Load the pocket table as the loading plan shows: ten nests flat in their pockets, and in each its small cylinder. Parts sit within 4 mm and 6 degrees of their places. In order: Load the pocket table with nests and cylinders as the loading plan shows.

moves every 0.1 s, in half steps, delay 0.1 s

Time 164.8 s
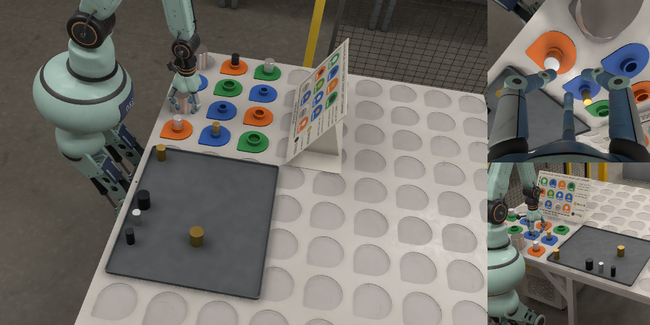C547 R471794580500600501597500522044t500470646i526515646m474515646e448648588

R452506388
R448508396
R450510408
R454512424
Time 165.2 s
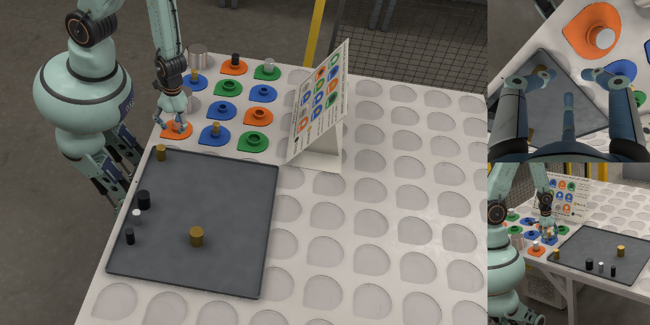C547 R461795558501600501597499522044t500470646i526515646m474515646e445649575

R461514440
R468516453
R478516470
R489512485
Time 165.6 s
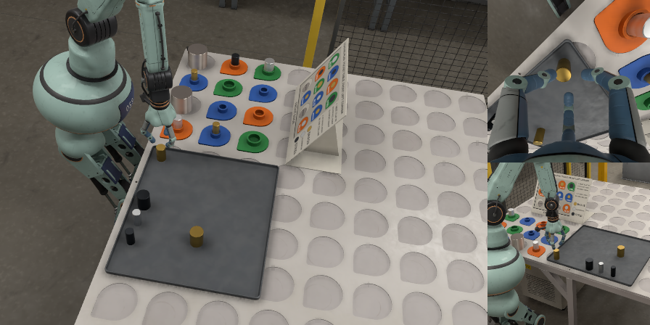C547 R454798547500600501597500522044t500470646i526515646m474515646e443651566

R495508495
hold
hold
hold
R500514500
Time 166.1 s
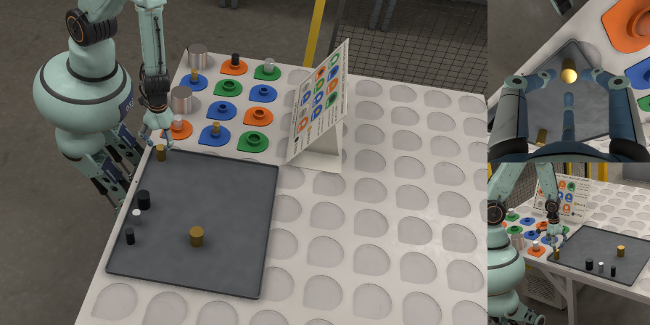C547 R454799546500600500597500522044t500470646i526515646m474515646e444652565

R500528500
R502536499
R502536499t500503500i497498500m503498500
R500528500t500506499i493495498m508496498
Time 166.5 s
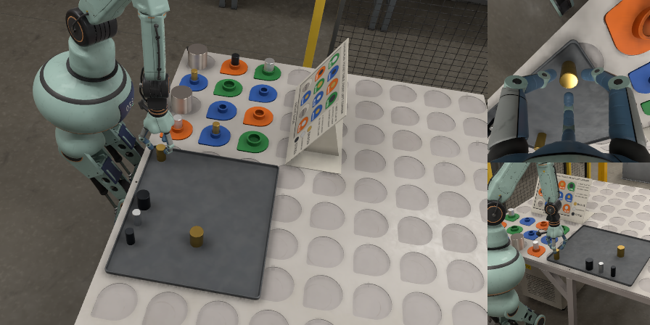C547 R454805546500600500597500522044t500470646i526515646m474515646e449658561

R498516500t500503500i497498500m503498500
R500506500t500503501i497498501m503498501
R500502500t500503501i498499501m502499501
Ri497498501m503498501
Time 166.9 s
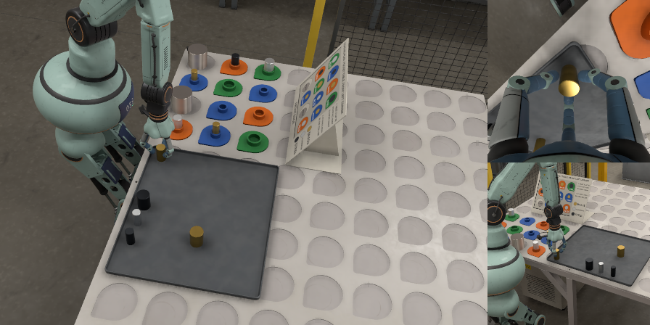C547 R454808546500600500597500522034t500475646i522513646m478513646e450660559

Rt500505500i496498500m504498500
Rt500505500i496498500m504498500
Rt500502499i497498499m503498499
Rt500511494i485491492m515491492
Rt500521489i474485483m526485483
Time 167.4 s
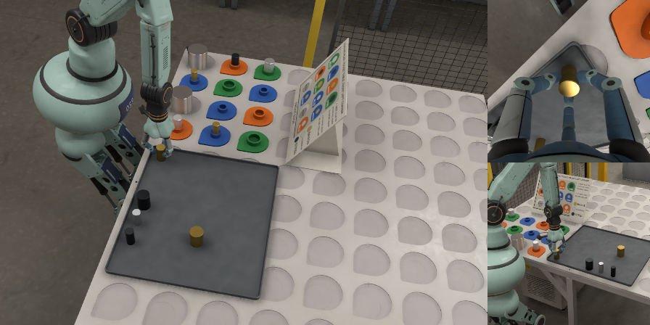C547 R454808546500600500597500522027t500478647i519511647m481511647e450660559

Rt500526486i468482477m532482477
R500498500t500525486m531482478
R502490500
R508482502
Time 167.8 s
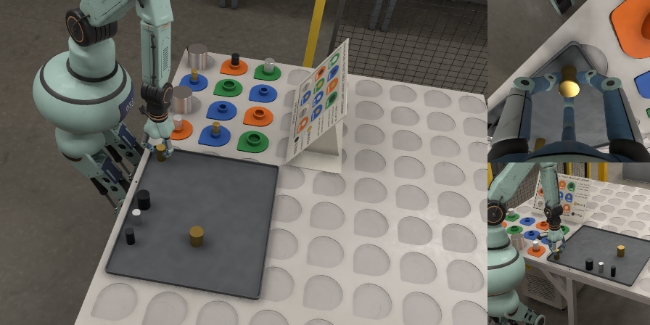C547 R454808546500600500597500522025t500480646i518511646m482511646e450659560

R521474507
R535468510
R555468513
R577472520
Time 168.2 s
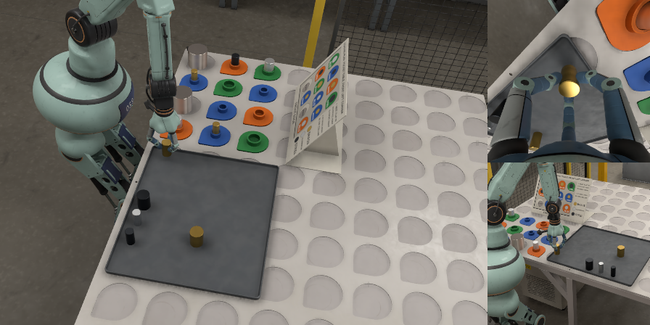C547 R462802548500600500597500523025t500480646i518511646m482511646e449655566

R599476531500498500500
R614480541
R618486548
R619490554
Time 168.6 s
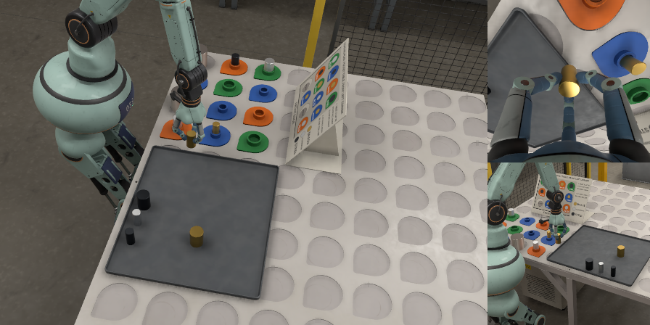C547 R485798557499600499597501524025t500480646i518511646m482511646e456656576

R613494561
R609496569
R606496576
R602496583
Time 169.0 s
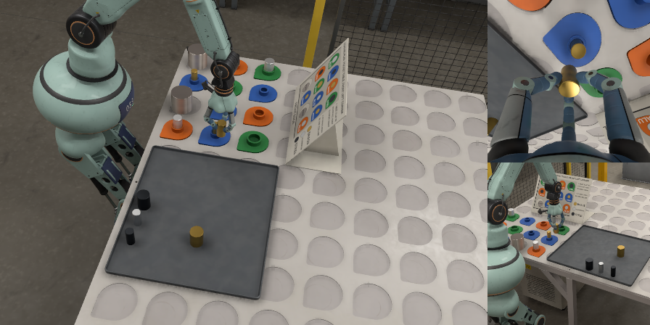C547 R509797572499600499597501523025t500480646i518511646m482511646e464661585

R595498588
R590500591502498499500
R578500588
R567502583
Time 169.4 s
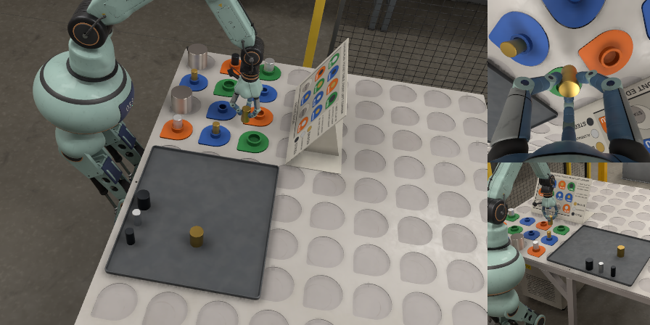C547 R528798592499600500597501524025t500480646i518511646m482511646e472668595

R553504572
R540508557
R526510539
R515508522
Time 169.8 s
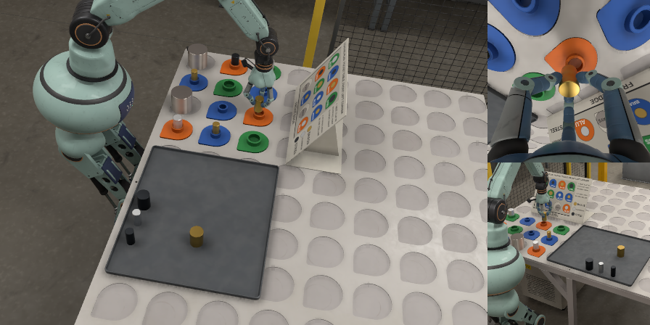C547 R537800604499600500597501524025t500480646i518511646m482511646e477674602

R506506512i470481478
hold
R500498500
hold
hold
